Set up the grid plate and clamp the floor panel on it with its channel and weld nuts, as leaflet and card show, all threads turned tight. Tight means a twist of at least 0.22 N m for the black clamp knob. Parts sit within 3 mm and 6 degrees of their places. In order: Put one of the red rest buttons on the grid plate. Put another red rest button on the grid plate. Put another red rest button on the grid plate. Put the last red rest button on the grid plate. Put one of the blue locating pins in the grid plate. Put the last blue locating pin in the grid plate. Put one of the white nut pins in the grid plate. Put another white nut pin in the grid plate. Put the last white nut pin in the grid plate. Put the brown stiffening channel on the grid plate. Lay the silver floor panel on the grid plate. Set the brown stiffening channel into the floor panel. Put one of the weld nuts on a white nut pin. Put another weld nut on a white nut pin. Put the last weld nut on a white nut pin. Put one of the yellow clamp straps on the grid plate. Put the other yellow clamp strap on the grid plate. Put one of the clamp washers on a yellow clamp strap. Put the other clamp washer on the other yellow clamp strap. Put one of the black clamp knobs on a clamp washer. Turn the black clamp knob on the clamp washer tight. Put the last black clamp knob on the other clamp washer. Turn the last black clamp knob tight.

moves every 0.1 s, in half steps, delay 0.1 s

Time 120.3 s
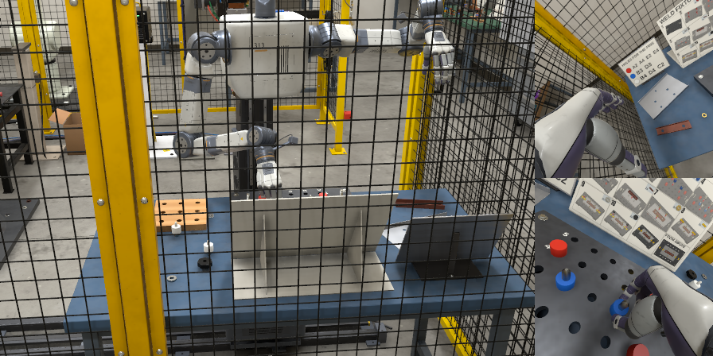C525 R509716670518598501508499400012t516528624i516564625m507545563r490543556l478541551e432691739 L632622711500600500485500599096t515512623i521394624m504394625r487393622l472396602e635614807

Rt499499500i500501500r500499500
Rt500497500i501503500
Rt500495500i501505500
Rt500494500i500507500m500499505r500499502l500500503
Rt500497500i500505500m499499506r500499506l500499503
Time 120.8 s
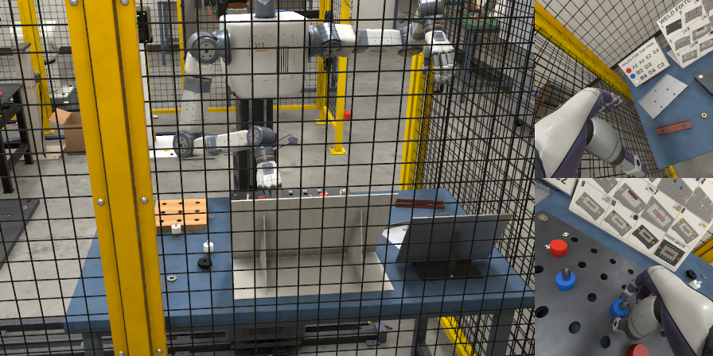C525 R509716670518598501508499400018t515524624i516568626m507545563r490542556l478541551e432691739 L632622711500600500485500599096t515512623i521394624m504394625r487393622l472396602e635614807

Ri499502500m499500506r500500505l501498506
R500498500m499500506r500499503l501499504
R500482500m500500505r500500502l500500503
R498466496m500500502r500500502l500500502
R485456485500498502500m500500502r500501503
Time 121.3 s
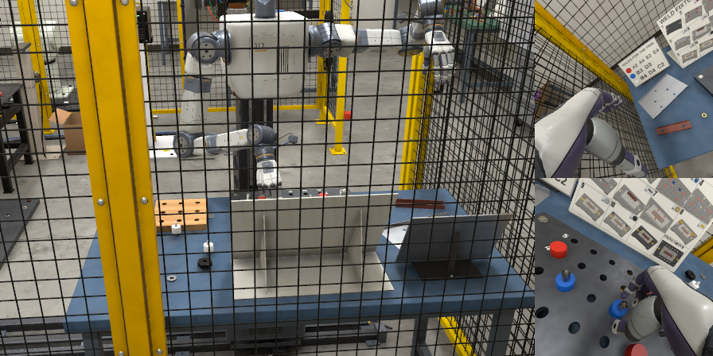C525 R509713670518598501508499400022t515521624i515572626m506544572r490541562l478540557e432691739 L632622711500600500485500599096t515512623i521394624m504394625r487393622l472396602e635614807

R473460471500494504500r500500502
R460474458500492504500r500500502l501500501
R453490448500490504500m500500501
R441502437500488506500r500499501
R430506425498488506500r500499501e442472455
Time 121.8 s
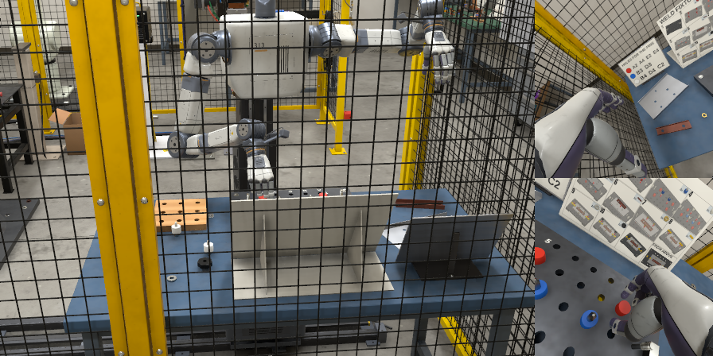C525 R499707659514599502516500401021t515521624i515572626m506543574r490541565l479540559e426688729 L632622711500600500485500599096t515512623i521394624m504394625r487393622l472396602e635614807

R422508418498486508500
R422508416498486508500
R422508416498484508500
R420508416498484506500l500499501
R420506416498484506500
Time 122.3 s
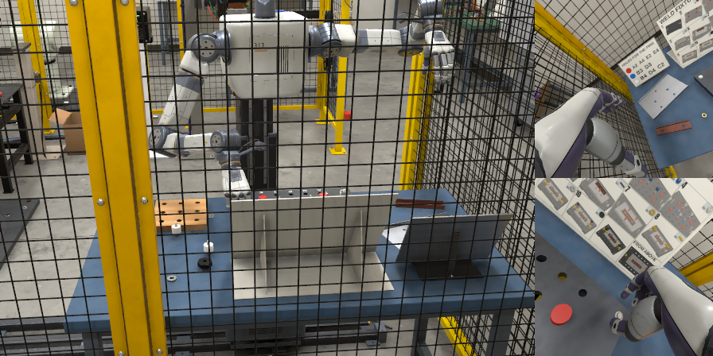C525 R478709637507600502529500404021t515521624i515572626m506543574r490540566l479539559e411679718 L632622711500600500485500599096t515512623i521394624m504394625r487393622l472396602e635615807

R420506416496486508500
R422508418496486508500
R426508424496486506500
R443506441498490504500
R462506460498494504500
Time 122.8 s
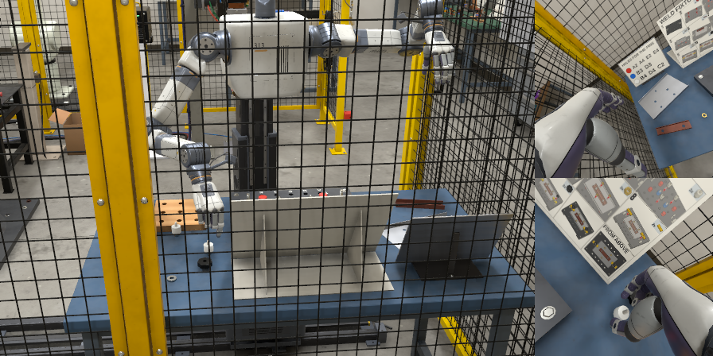C525 R460711619501600501540500408021t515521624i515572626m506543574r490540566l479539560e405671710 L632622711500600500485500599096t515512623i521394624m504394625r487393622l472396602e635615807

R483504481
hold
hold
hold
R500510500
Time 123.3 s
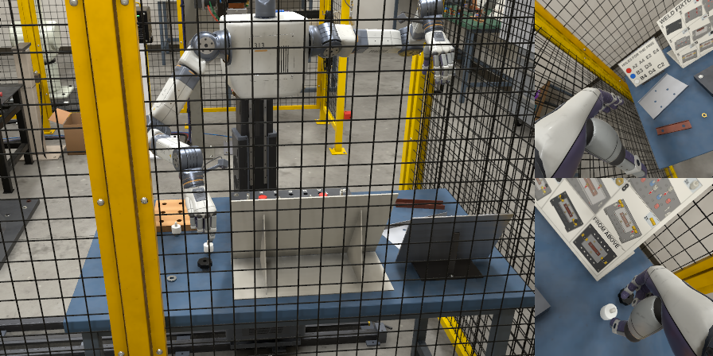C525 R457711615500600500541500409021t515521624i515572626m506543574r490540566l479539560e405669707 L632622711500600500485500599096t515512623i521394624m504394625r487393622l472396602e635615807

R500522500
R502536500
R502542500
R502538500
R500526500
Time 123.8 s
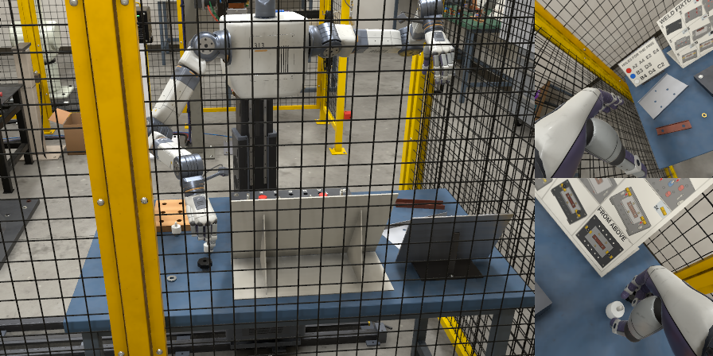C525 R457720615500600500541501409021t515521624i515572626m506543574r490540566l479539560e407671708 L632622711500600500485500599096t515512623i521394624m504394625r487393622l472396602e635615807

hold
R498504500
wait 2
R500500500
Rt500505500i500494500
hold
Rt500505500i500494500
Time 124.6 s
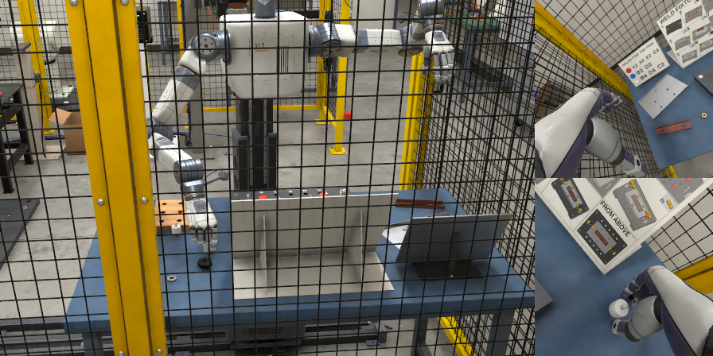C525 R457721615500600500541500409018t515523624i515570626m506543574r490540566l479539560e407672709 L632622711500600500485500599096t515512623i521394624m504394625r487393622l472396602e635615807

Rt500504500i500494500
Rt500499500i500494500
Rt500504499i500495498
Rt501513497i502488496m500500498r500500498l500501498
Rt502523493i503481493m500500497r500500497l501500497
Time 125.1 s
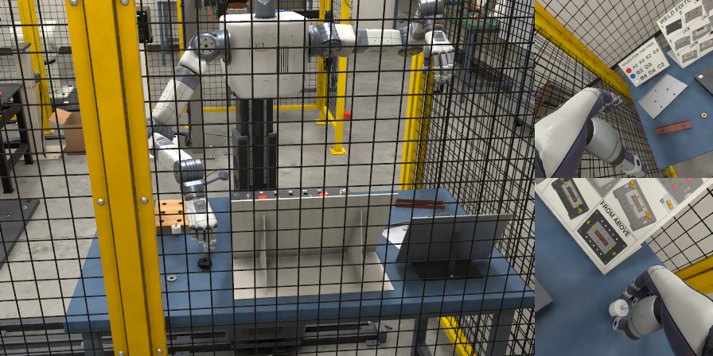C525 R457721615500600500541500409014t515525625i515564626m506544574r490540566l479539560e407672709 L632622711500600500485500599096t515512623i521394624m504394625r487393622l472396602e635615807

R500496500t502525492i503479492
R500480500m500500497r500500497l501501497
R502460502i504478492m500500497r500500497l501500497
R516444509m500500497
R533440518m500500497r500500497l500500498
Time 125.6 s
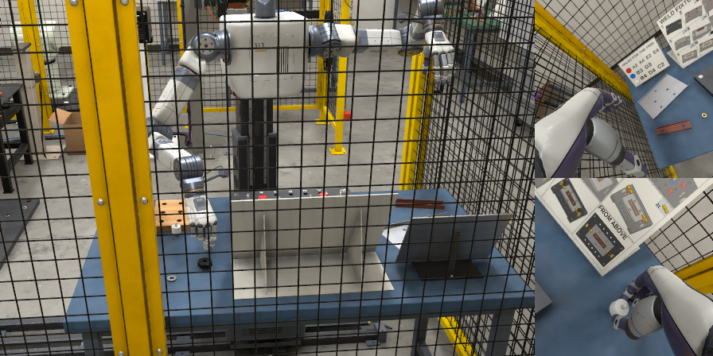C525 R457717615500600500541500409011t515527624i515564625m506544570r490540562l479540556e406671708 L632622711500600500485500599096t515512623i521394624m504394625r487393622l472396602e635615807

R551452527500498500500
R564470535m500500497r500501497l500500498
R576488542
R583496548m500500497r500501498l500501498
R595500553
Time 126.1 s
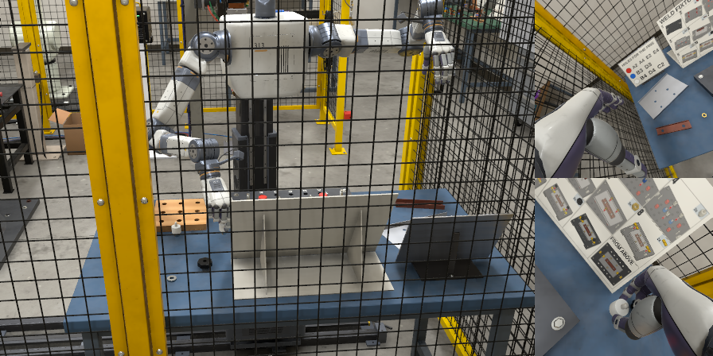C525 R472708624500600500542500409011t515528624i516564625m506544565r490540558l479539553e411674708 L632622711500600500485500599096t515512623i521394624m504394625r487393622l472396602e635614807

R599500555
R605502559t504523493m500501498r499501499l500501499
R603502559
R603500559
R601500557r500502499l500501500
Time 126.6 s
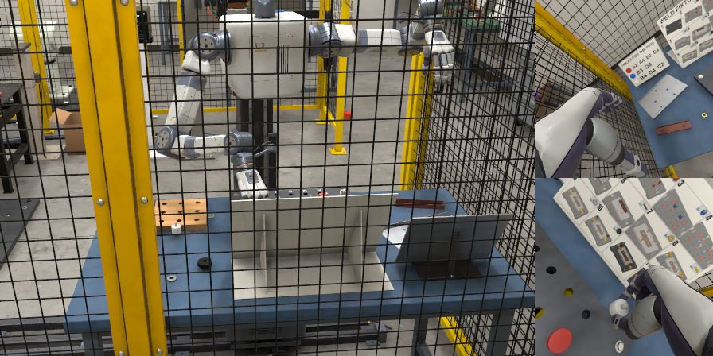C525 R496708637500600500542500409012t515527624i516564625m506545563r490541556l478541551e423680710 L632622711500600500485500599096t515512623i521394624m504394625r487393622l472396602e635614807

R601500557
R601500557
R601500557e564504495
R599500555e549490474
R576502544e534484466
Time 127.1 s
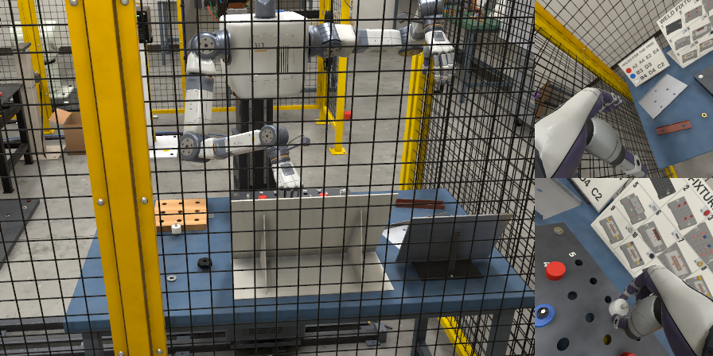C525 R522708652500600500542500409012t516528624i516564625m506545562r490543556l478542551e442684712 L632622711500600500485500599096t515512623i521394624m504394625r487393622l472396602e635614807

R554504531e529490483
R533512520e522498499
R521518513
R508516506
hold
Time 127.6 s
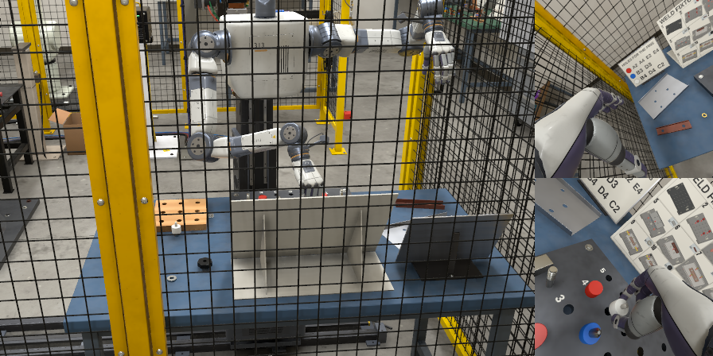C525 R535711659499600500542500409012t516528624i516564625m506545562r490543556l478542551e449683708 L632622711500600500485500599096t515512623i521394624m504394625r487393622l472396602e635614807

hold
hold
R500502500498500500500
R500506500
R498512500498500500500
R498514500
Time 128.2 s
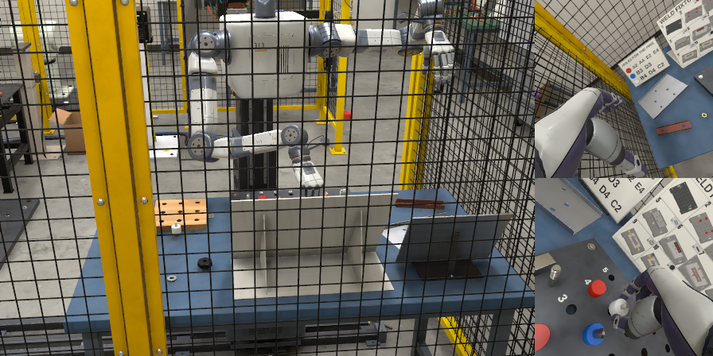C525 R535712659499600499542499409012t516528624i516564625m506545562r490543556l478542551e448683709 L632622711500600500485500599096t515512623i521394624m504394625r487393622l472396602e635614807

R498520500
R500520500
R500514500
hold
hold
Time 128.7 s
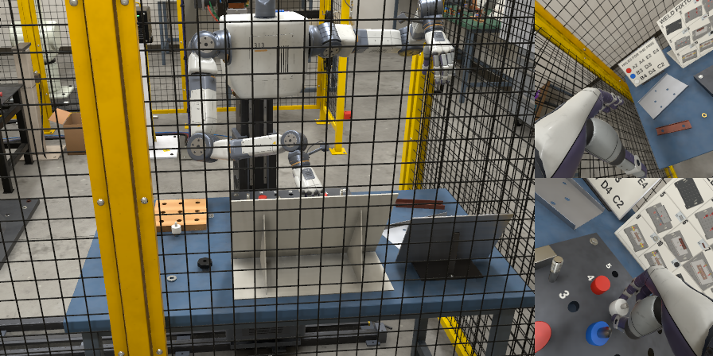C525 R535716659499600499542499409012t516528624i516564625m506545562r490543556l478542551e448684710 L632622711500600500485500599096t515512623i521394624m504394625r487393622l472396602e635614807

Rt501512497i501489497
Rt500499500i500499500
Rt500498500i500502500
R500502500t500496500i500504500
Rt500494500i500507500m500499503r500499502l500499501
Rm500499506r500496503l501498505
Rt500498500r500499505l500499503
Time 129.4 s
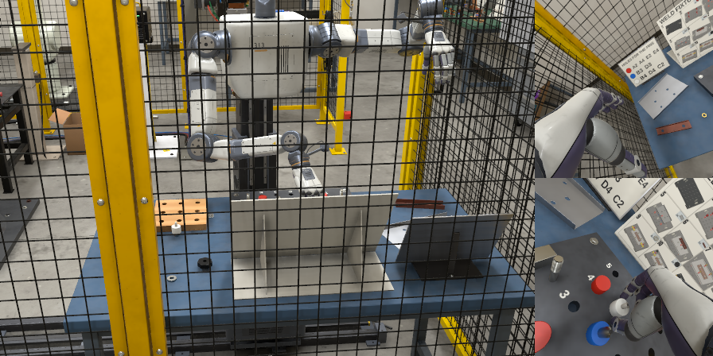C525 R535717659499600499542499409021t515521624i516571626m506544565r490542557l478541552e448684710 L632622711500600500485500599096t515512623i521394624m504394625r487393622l472396602e635614807

Rm500500506r500499503l501498506
R500492500t500501500m500500506r500501505
R498478498m500500505r500499505
R488468497r500499505l500500502
R472470495m500500502r500500502
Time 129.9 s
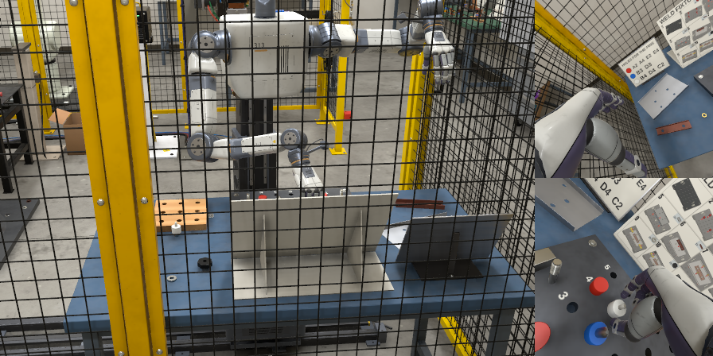C525 R534713659500600499542499409022t515521624i516572626m506544573r490540565l479539558e447683709 L632622711500600500485500599096t515512623i521394624m504394625r487393622l472396602e635614807

R454480492500498500500r500500501
R441490491
R425496488500496500500
R409498485502494500500e410488501
R395498481e398480501
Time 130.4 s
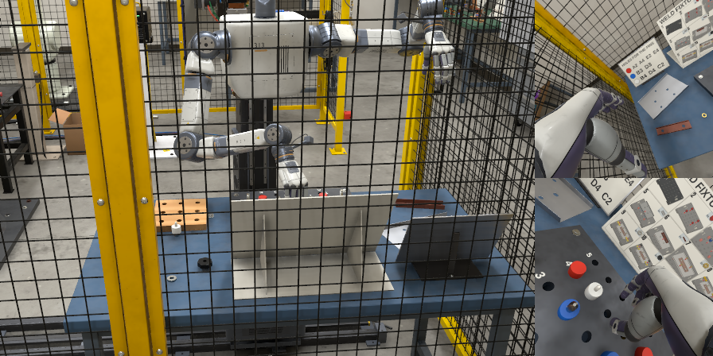C525 R518710656500600499544499410022t515521624i516572626m506544574r490540566l478539559e432682709 L632622711500600500485500599096t515512623i521394624m504394625r487393622l472396602e635615807

R391498481500496500500
R391498483500494500500
R391498481500494500500
R389498482502494500500
R391498481
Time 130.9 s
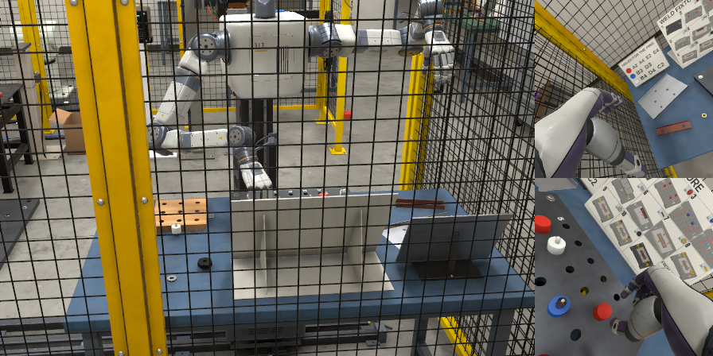C525 R490709652500600499549499413022t515521624i516572626m506544574r490540566l478539559e406674713 L632622711500600500485500599096t515512623i521394624m504394625r487393622l472396602e635615807

R391496481500496502500
R393498481500494502500
R391498481500494500500
R391498481502496500500
R391498481502496500500
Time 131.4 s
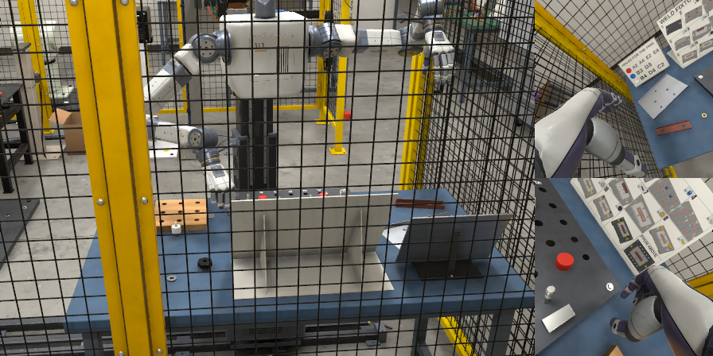C525 R465708648500600499552500415022t515521624i516572626m506544574r490540566l478539559e387661718 L632622711500600500485500599096t515512623i521394624m504394625r487393622l472396602e635615807

R391498481500494500500
R397498483
R403496485500496500500
R417500486502496500500
R437504489
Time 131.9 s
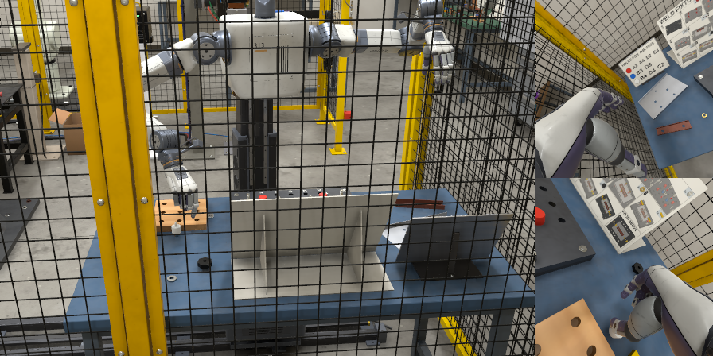C525 R438708643499600500556500417022t515521624i516572626m506544574r490540566l478539559e372639722 L632622711500600500485500599096t515512623i521394624m504394625r487393622l472396602e635615807

R458512492500498500500
R476522495
R488522499
hold
hold
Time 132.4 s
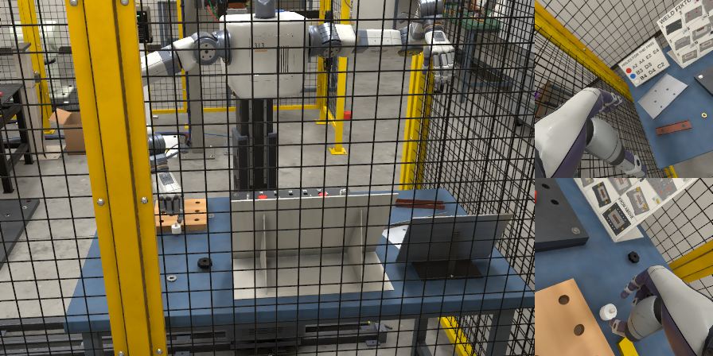C525 R430711642500600500557500418022t515521624i516572626m506544574r490540566l478539559e370633722 L632622711500600500485500599096t515512623i521394624m504394625r487393622l472396602e635615807

hold
R502512500
R502524500
R500536500
R500540498
R500536500
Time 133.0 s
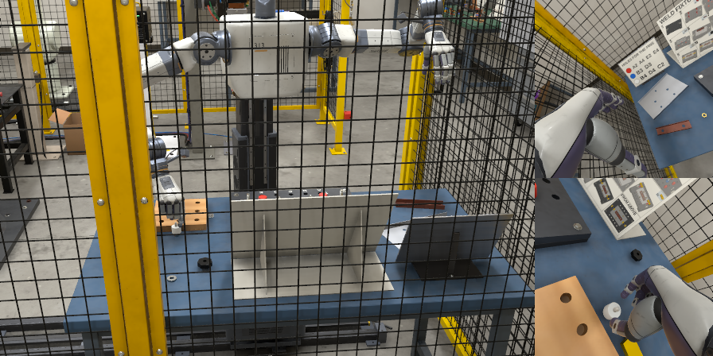C525 R430716642500600500557500418022t515521624i516572626m506544574r490540566l478539559e371637723 L632622711500600500485500599096t515512623i521394624m504394625r487393622l472396602e635615807

R500524500
R500512500
R500504500
Ri499499500
hold
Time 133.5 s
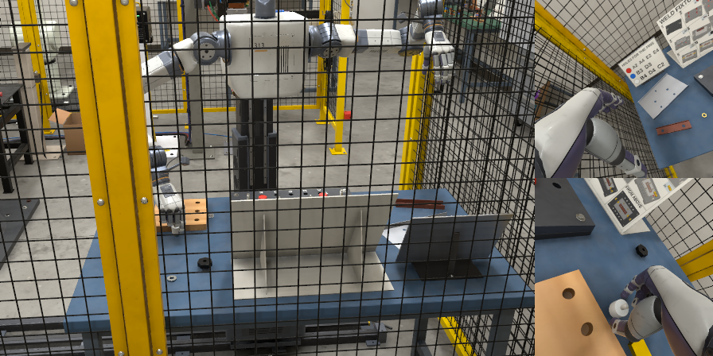C525 R430721642500600500557500418021t515522624i515572626m506544574r490540566l478539559e372641723 L632622711500600500485500599096t515512623i521394624m504394625r487393622l472396602e635615807

Rt500504500i500494500
Ri500493500
Rt500504500i500493499
Rt500504500i500493499
Rt500499500i501494500
Rt500507498i501492498m500500499
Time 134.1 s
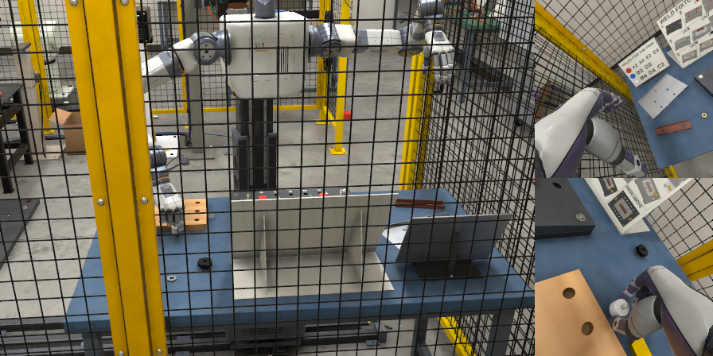C525 R430721642500600500557500418014t515525625i515565625m506544574r490540566l478539559e372641723 L632622711500600500485500599096t515512623i521394624m504394625r487393622l472396602e635615807

Rt501516496i502485495m500500497r500500497l501500498
Rt502525492i503479491
R500498500m500500497r500500497l501501497
R502484500t503524493m500500497r500500497
R506470502m500500497l501501498
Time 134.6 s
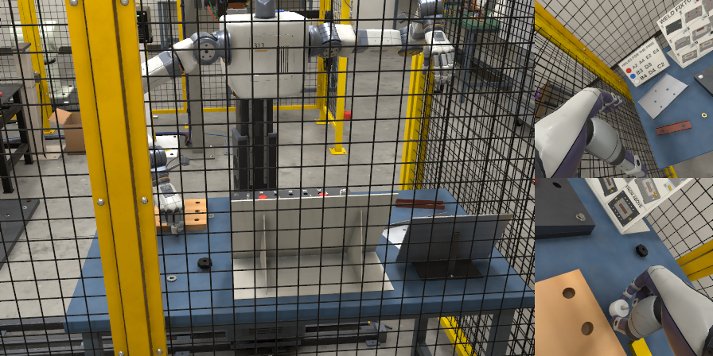C525 R430721642500600500557500418012t515526624i515563625m507544571r490540563l479540556e372640723 L632622711500600500485500599096t515512623i521394624m504394625r487393622l472396602e635615807

R520464503m500500497r500500497l500500498
R536468508
R557474511m500500497r500501497l500500498
R569480513
R587482516m500500497r500501498l500501498
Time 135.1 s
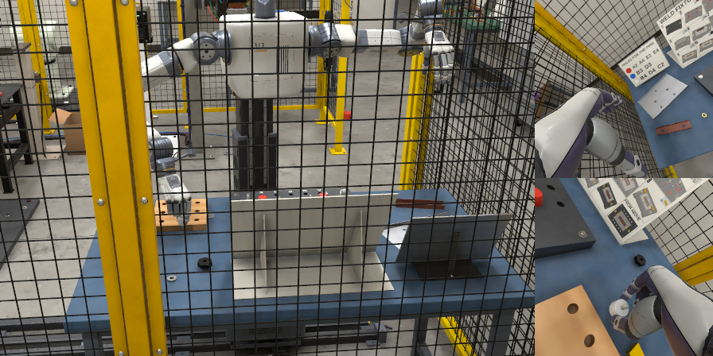C525 R439714644500600500557500418012t515527624i515563625m507544567r490541559l479540554e373643722 L632622711500600500485500599096t515512623i521394624m504394625r487393622l472396602e635615807

R601482519
R609480523m500500497r499501498l500501498
R609480523
R607480521
R609482521m500501499r500502499
